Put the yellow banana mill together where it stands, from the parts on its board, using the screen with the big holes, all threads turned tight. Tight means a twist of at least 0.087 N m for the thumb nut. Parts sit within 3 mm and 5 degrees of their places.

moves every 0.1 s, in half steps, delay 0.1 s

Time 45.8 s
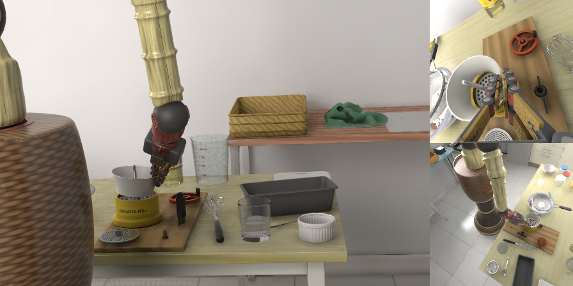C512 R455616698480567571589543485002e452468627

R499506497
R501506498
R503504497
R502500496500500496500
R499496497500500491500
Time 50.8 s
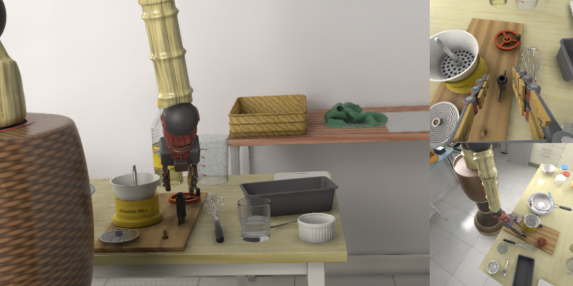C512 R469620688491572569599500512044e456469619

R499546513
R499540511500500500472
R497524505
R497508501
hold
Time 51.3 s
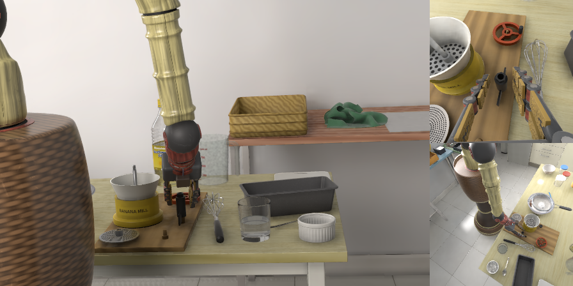C512 R469629691491572569599500513039e457478623

hold
R499498497
hold
hold
R498498499500500500492
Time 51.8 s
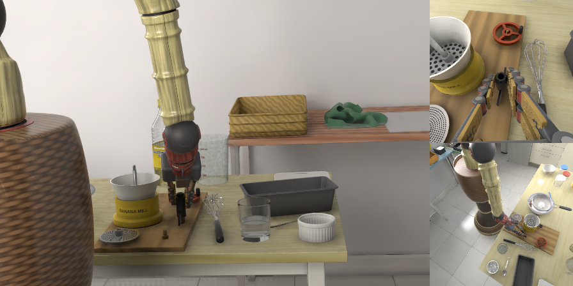C512 R469629691491572569599500512022e457478622

hold
hold
R499476497
R498450499
R495420502
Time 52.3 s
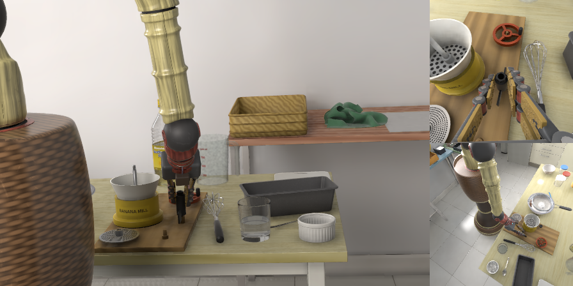C512 R469626691492572569599500512022e457477622

R487402500
R472396507
R456402515
R434416523
R422430526
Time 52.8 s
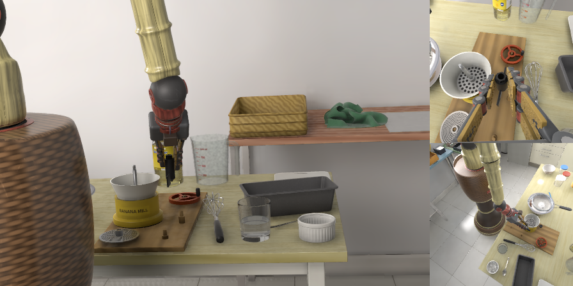C512 R462602693492572569599500512022e448455618

R415442527
R418450526
R433468520
R455488512
R479510503
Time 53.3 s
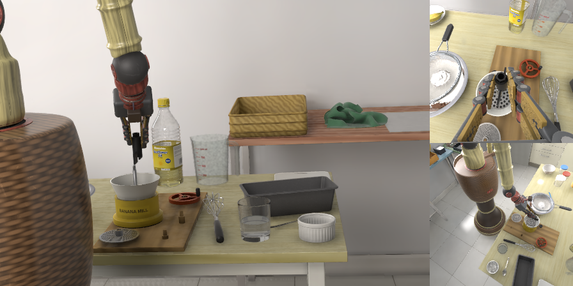C512 R442590700492572569599500512022e430442619

R496518500
R501516498
R501508498
Re503504517
hold
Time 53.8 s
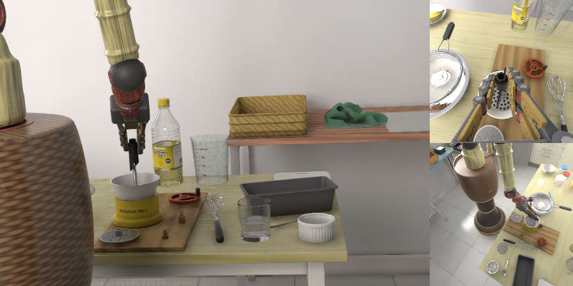C512 R440594701491572569599500513022e429446621

R500496496
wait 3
R502496496
hold
R502496496
hold
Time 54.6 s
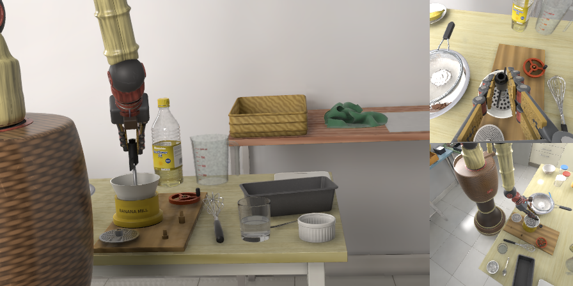C512 R440594700491572569599500513022e430445621

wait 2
R500498496
R500500496501498498500
R500506496
R500516496
R501534498
R501550498
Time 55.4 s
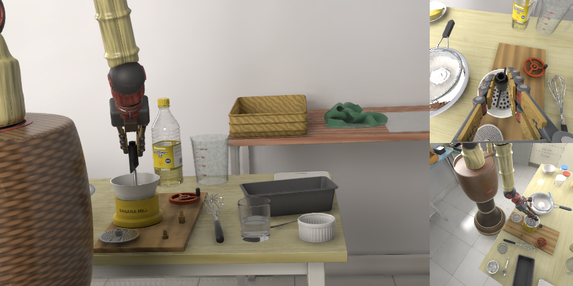C512 R440596700491572569599499513022e430447622

R500562496
R500566496500500500500
R500554496
R500536496
R502514496
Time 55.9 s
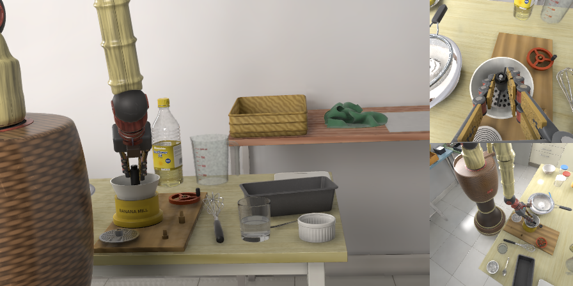C512 R440614700491572569599500514022e434463629

hold
hold
R500498496500500500518
hold
hold
hold
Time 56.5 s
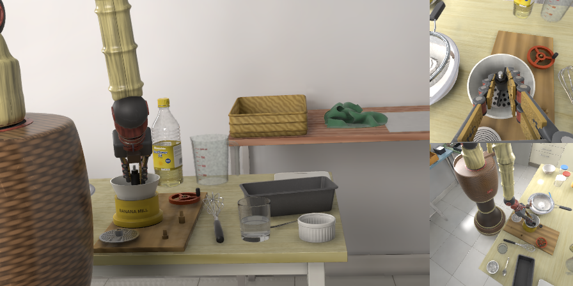C512 R440615700491571569599500514022e434464629

hold
hold
hold
hold
hold
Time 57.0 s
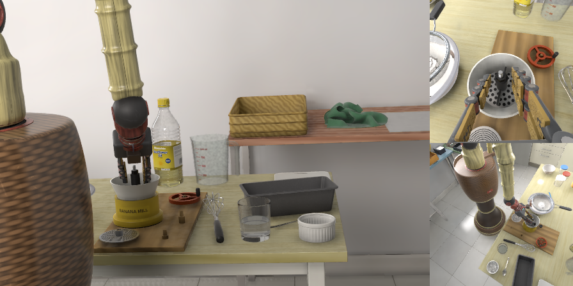C512 R440615700491572569599500514040e434464629

hold
R502478492
R501456487500500500540
R506430483500498500540
R512418484498496499540
R525428498498494499540
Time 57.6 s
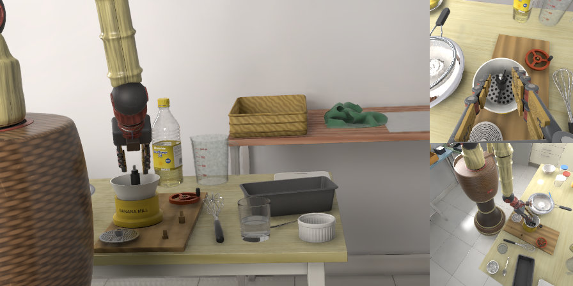C512 R441604697491572569599499514040e433456625

R536452517497490501540
R551486541497488501540
R561514559497488501540
R563530564498486499540
R561534563500486500537
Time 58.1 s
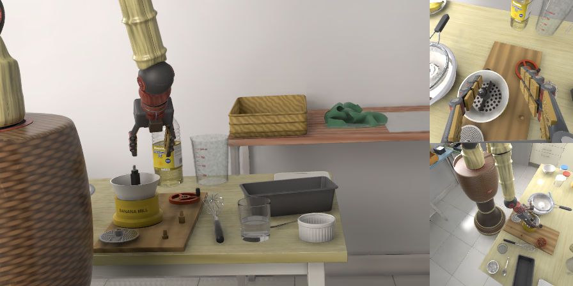C512 R453599707484574566597500524078e439451625

R559536563500486500500
R556538561501488498500
R550546558501488498500
R541558554501488498500
R527570546501488498500
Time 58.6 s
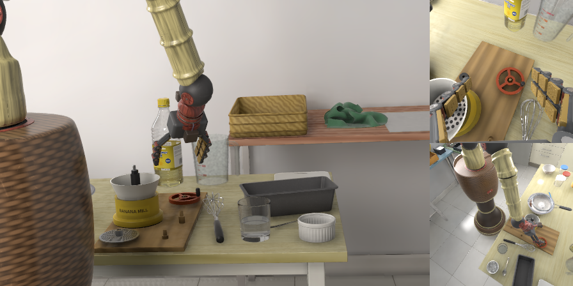C512 R468612725475574562593500537110e451469634

R514574533501492498500
R502558519502496501500
R496534509
R496512500
hold
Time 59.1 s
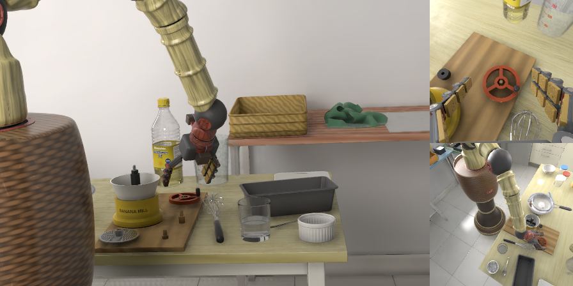C512 R471628732471574560590501543110e456489640

R499496497
hold
hold
hold
R496496498
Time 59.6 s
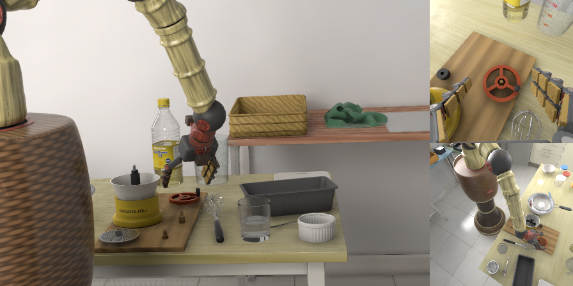C512 R471628732471574561591500542110e455490640

hold
hold
hold
R497516501
R497536505501500498500
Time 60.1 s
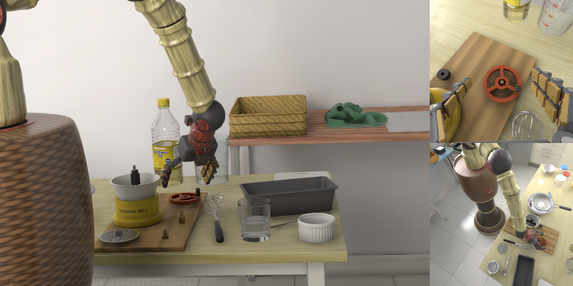C512 R471628732472574561591500542110e455490640

R495548506
R497540507500500500470
R497524503500500500500
R498508499
hold
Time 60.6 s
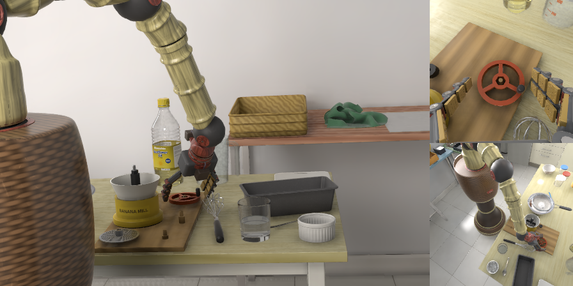C512 R470639734472574560590500543105e455501642

hold
hold
hold
hold
hold
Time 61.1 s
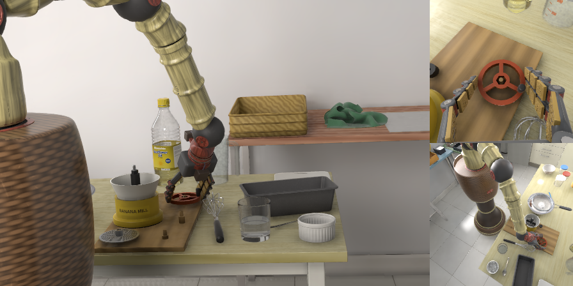C512 R470639734472574561591500543088e455501642

R499474497500500500490
R497448497
R494416493
R487398485
R473398468
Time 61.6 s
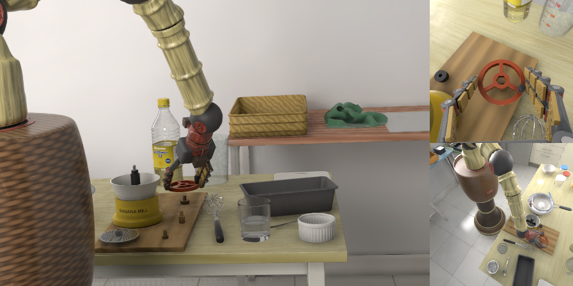C512 R469624732472574561591499542087e453485640

R458408452
R445424437
R439432432
R436438429499496502500
R439438428
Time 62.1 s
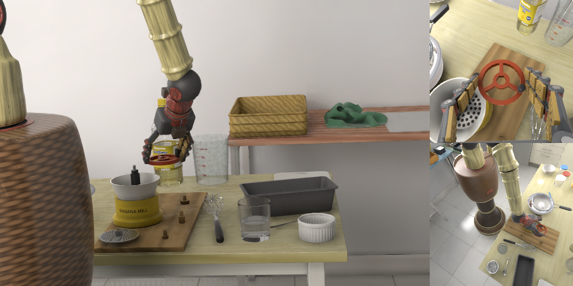C512 R456605718473574561591499542087e447464634

R439442428
R442450431
R453480445
R467512463
R483532479
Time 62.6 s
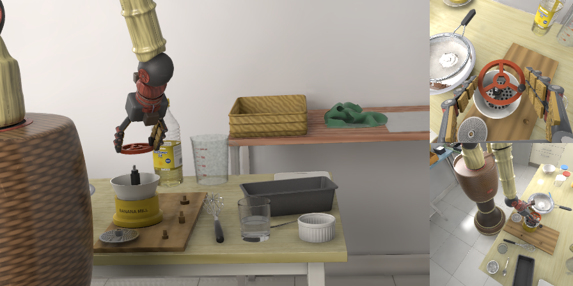C512 R441596701472575560590499543087e438449624

R495532491
R500520496
R500506496500500500500
R498500495
hold
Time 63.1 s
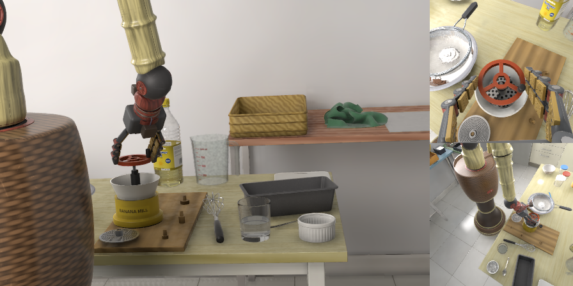C512 R441602701471575560590500543087e439453626

hold
hold
hold
R502498496
R503500495
R502508496
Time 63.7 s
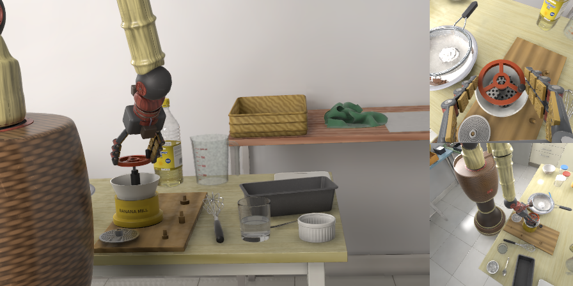C512 R441602700471575560590500543087e440453626

R501516498
R501518498
R502514496500500500500
R500510496
R499506497
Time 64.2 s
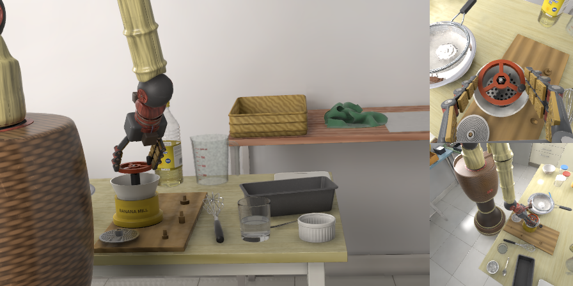C512 R441607700471575560590500544087e441457627

R499502497
hold
hold
hold
R501500498
R501504498
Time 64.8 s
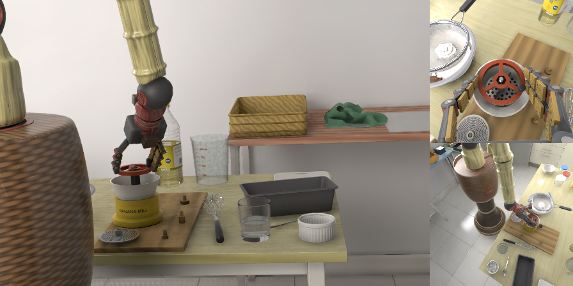C512 R441608700471575560590500544087e441458628

R501504498
R500502496500500500519
R500500496
hold
hold
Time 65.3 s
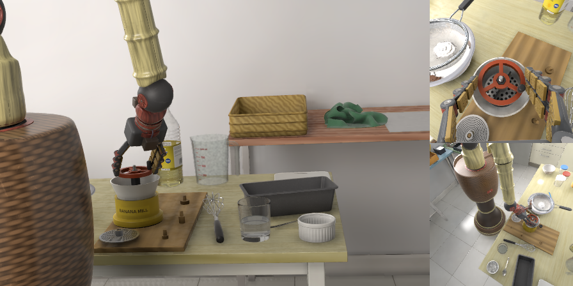C512 R441609700471575560590500544093e441459628

Re512504517
hold
hold
hold
hold
hold
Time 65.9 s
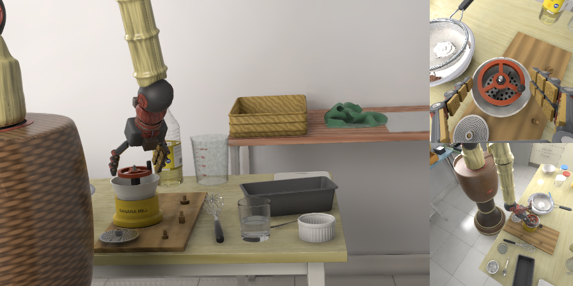C512 R441610700471575560590500544106e442459629

R501476494
R502452490500500500460
R503426493493500497460
R500420500485500493460
R492438527478500490500
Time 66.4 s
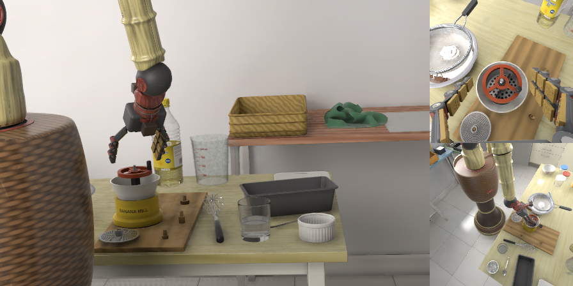C512 R441598699472577557590500543105e440451626

R481470551474500490460
R477498564474502490460
R475516563475502488460
R478526558475502486467
R480534548477502487500
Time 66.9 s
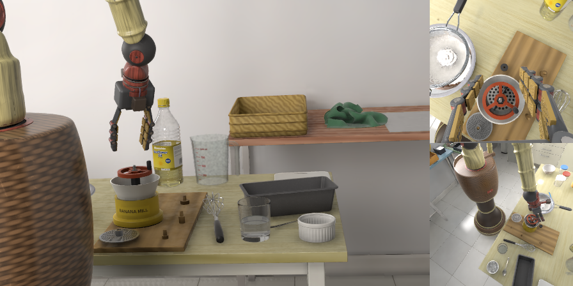C512 R435597715482592535591502542061e427444639

R483544541477502487500
R486558535475502488500
R488572530471502487500
R493584519470502484500
R498588510473502483500
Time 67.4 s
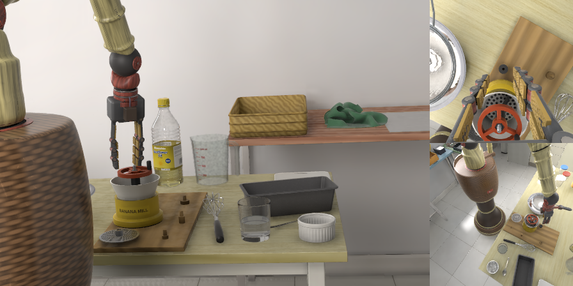C512 R431612725492599513591502541046e421458652

R499576502480502486500
R501554498490502493500
R502528496
R501510494
hold
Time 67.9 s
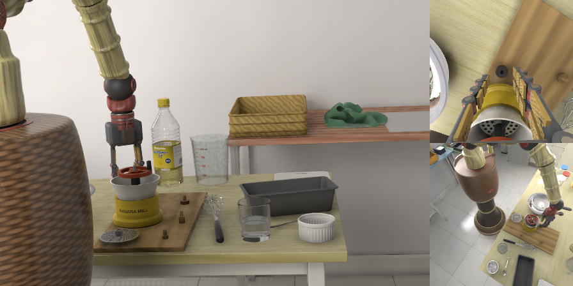C512 R431628726500600500592500539046e417478660

hold
R501496498
hold
hold
R503496497
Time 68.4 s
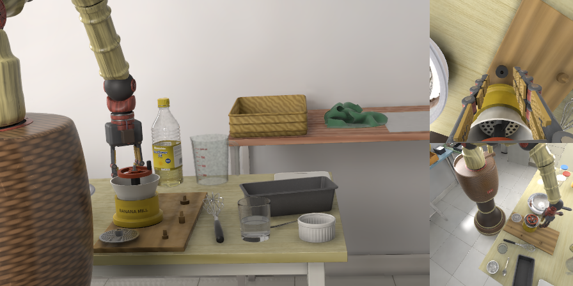C512 R431629726500600500592500539046e417478660

hold
hold
hold
R499516497
R499536497
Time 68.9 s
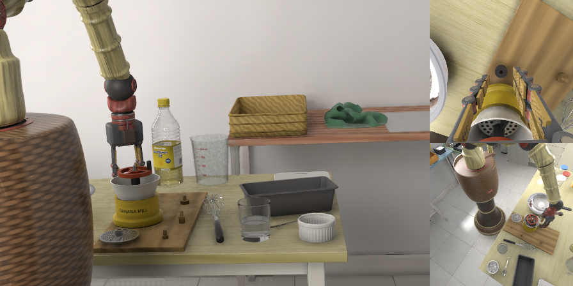C512 R432630726500600500592500539046e417479660

R500546496
R503538499501500498476
R502526496
R500510496
R500500496502500501500
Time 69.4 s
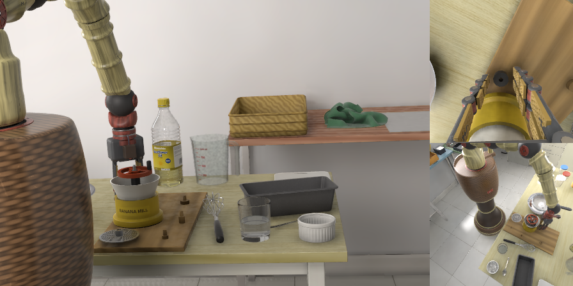C512 R432639726501600500592500539046e417487662

hold
hold
R501496498
hold
hold
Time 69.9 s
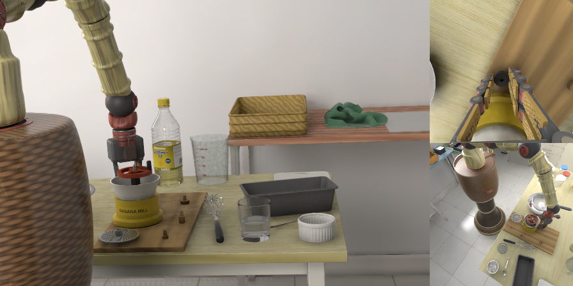C512 R432640726500600500592500539028e417487662

R501474498500500500493
R501446498
R501414498
R501398494500498500500
R501392494500488500500
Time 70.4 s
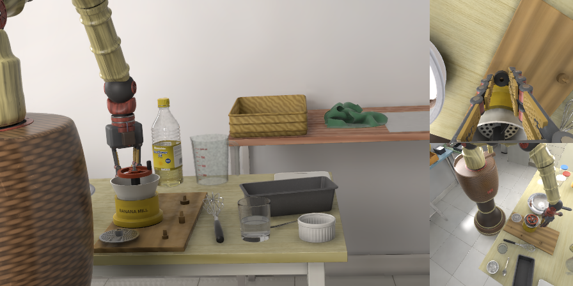C512 R432624726501600501592499540027e417473659

R502400490497472501500
R503428488497442501500
R505458489497412501500
R504476486497396501500
R504476486500394500500
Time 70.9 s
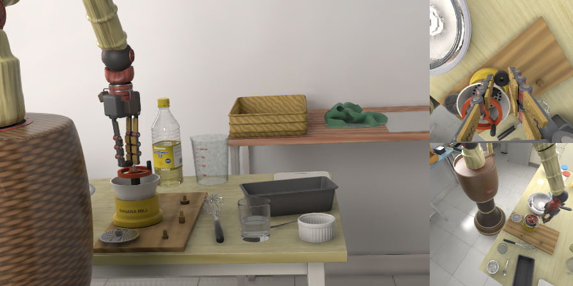C512 R432608724500600500560500580027e416461654

R505476485500394500500
R506476483500394500500
R507478481499394502500
R507480481499394502500
R507482481500394500500
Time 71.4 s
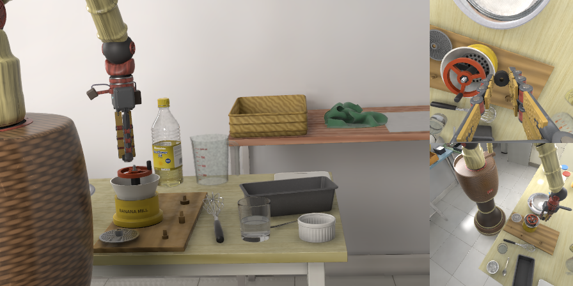C512 R433603720500600500466500594027e417455651

R507482479500394500500
R507482479500394500500
R507484479498394499500
R506486477498394499500
R506484478500394500500
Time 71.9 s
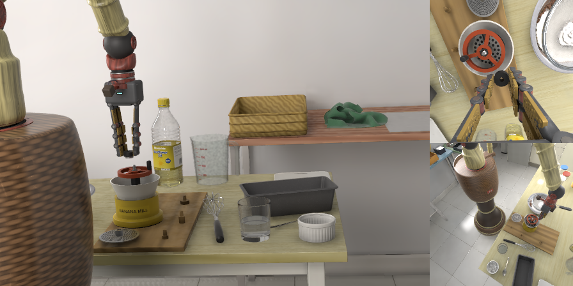C512 R435599715500600500401500512027e418450648

R506484478500394500500
R508484477499394502500
R508486477499394502500
R507484479500394500500
R506486477500394500500
